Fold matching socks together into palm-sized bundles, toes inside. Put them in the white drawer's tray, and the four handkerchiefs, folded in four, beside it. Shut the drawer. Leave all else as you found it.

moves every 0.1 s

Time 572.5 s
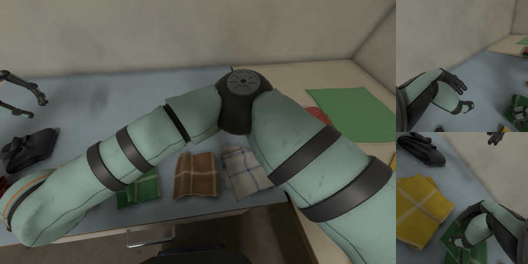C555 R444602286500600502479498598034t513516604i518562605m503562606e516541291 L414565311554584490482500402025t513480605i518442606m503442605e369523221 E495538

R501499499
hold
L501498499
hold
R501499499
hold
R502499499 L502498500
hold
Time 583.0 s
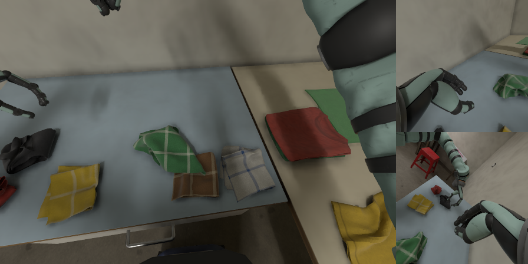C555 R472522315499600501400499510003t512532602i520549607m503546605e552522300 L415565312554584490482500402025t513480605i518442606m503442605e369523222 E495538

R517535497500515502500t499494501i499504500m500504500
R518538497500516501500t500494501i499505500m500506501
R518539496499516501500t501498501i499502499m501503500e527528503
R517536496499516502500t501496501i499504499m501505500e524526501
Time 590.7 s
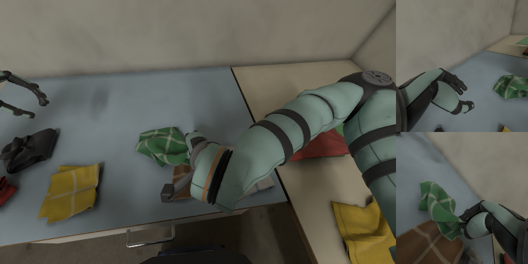C555 R498592298497599513480487597000t512545599i519545605m503546606e572548302 L414565312554584490482500402025t513480605i518442606m503442605e369523222 E495538

R495475509499500499500m502488493e499488500
R494474509499500500500i497480489
R494473511499500500500
R493473512499500500500
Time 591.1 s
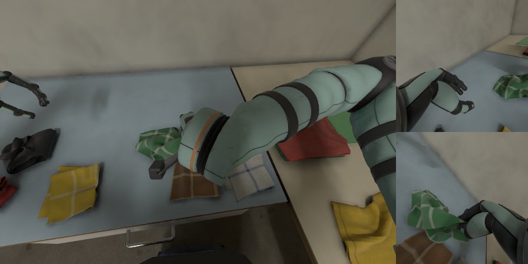C555 R496581303498599511479489597000t512545599i520545605m508550607e571541302 L414565312554584490482500402025t513480605i518442606m503442605e369523222 E495538

R493472512499500500500i496480490
R493471512498500500500
R494471512e496491500
R494472512499500500500e495493500
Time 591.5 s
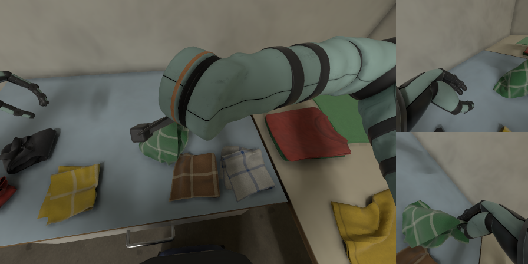C555 R492569309499600508479492598000t512545599i520545605m508550607e570534302 L414565312554584490482500402025t513480605i518442606m503442605e369523222 E495538

R494472512499501500500e495492500
R494472512e493489499
R494473512499501500500e493489499
R494472513e492490499
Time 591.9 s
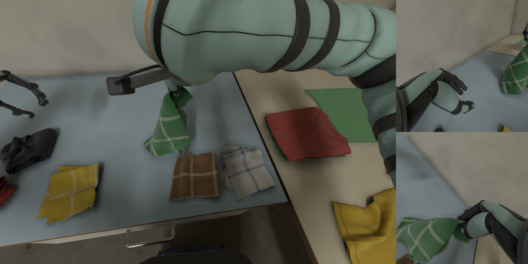C555 R489557315499600506481494598000t512545599i520545605m508550607e567528301 L414565311554584490482500402025t513480605i518442606m503442605e369523222 E495538

R494471513500502500500e490490499
R495471513500502500500
R495471514499502500500
R495472513
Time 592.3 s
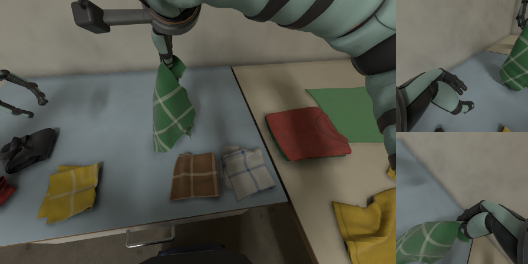C555 R486545321500600504483496599000t511545599i520545605m508550607e563522300 L414565311554584490482500402025t513480605i518442606m503442605e369523221 E495538

R495473512500501500500
R495475511500502500500
R496476510499502501500
R496478509
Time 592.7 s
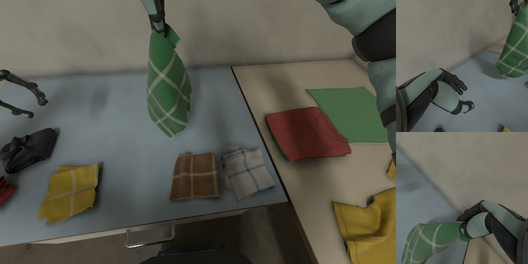C555 R484534327500600502485498599000t511545599i520545605m508550607e558516298 L414565311554584490482500402025t513480605i518442606m503442605e369523221 E495538

R497480507500501500500
R498481506500502500500
R498481505500502500500e489495497
R498482504500502500500e486497498
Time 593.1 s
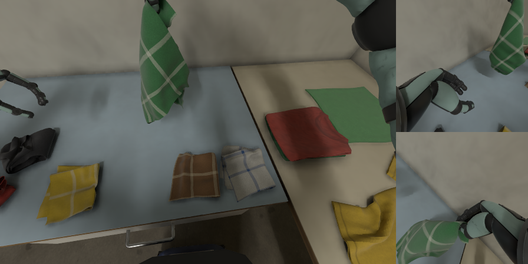C555 R482526330500600501488499599000t511545599i520545605m508550607e553512297 L414565311554584490482500402025t513480605i518442606m503442605e369523221 E495538

R498483504e489496497
R498484504500501500500
R499486503500502500500
R500487502
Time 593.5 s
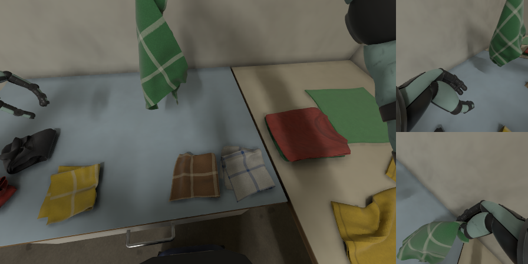C555 R481520333500600500490500600000t511545599i520545605m508550607e548510295 L414565312554584490482500402025t513480605i518442606m503442605e369523222 E495538

R500489502500501500500
R500491501500501500500
hold
R501497499
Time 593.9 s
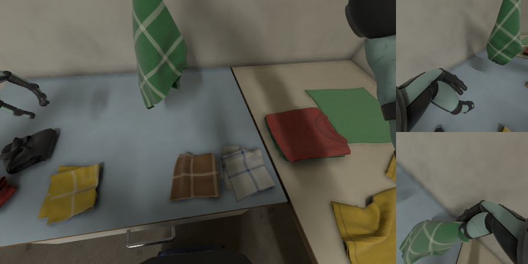C555 R480517334500600500491500600000t511545599i520545605m508550607e546508294 L415565312554584490482500402025t513480605i518442606m503442605e369523222 E495538

hold
hold
hold
hold
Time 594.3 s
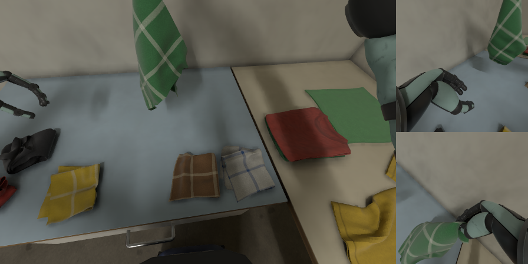C555 R480516334500600500491500600000t511545599i520545605m508550607e546508294 L414565312554584490482500402025t513480605i518442606m503442605e369523222 E495538

hold
R502498498
hold
hold
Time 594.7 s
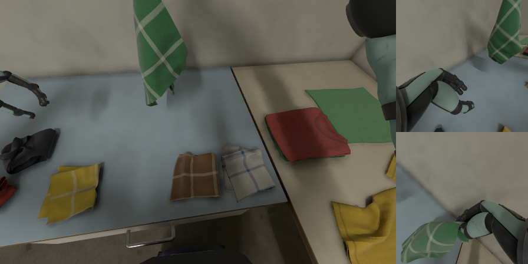C555 R480516334500600500491500600000t511545599i520545605m508550607e546508294 L414565312554584490482500402025t513480605i518442606m503442605e369523222 E495538

hold
hold
hold
hold
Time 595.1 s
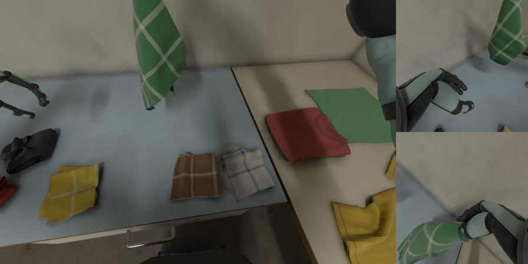C555 R480516334500600500491500600000t511545599i520545605m508550607e546508294 L414565312554584490482500402025t513480605i518442606m503442605e369523222 E495538

hold
hold
hold
hold
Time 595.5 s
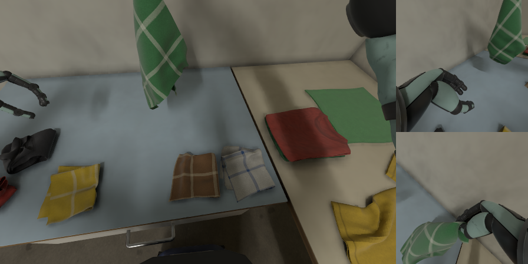C555 R480516334500600500491500600000t511545599i520545605m508550607e546508294 L414565312554584490482500402025t513480605i518442606m503442605e369523222 E495538

hold
hold
hold
hold
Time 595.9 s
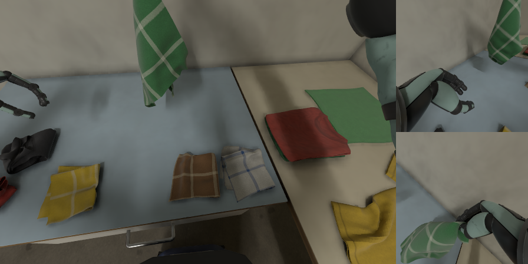C555 R480516334500600500491500600000t511545599i520545605m508550607e546508294 L414565312554584490482500402025t513480605i518442606m503442605e369523222 E495538

hold
hold
hold
hold
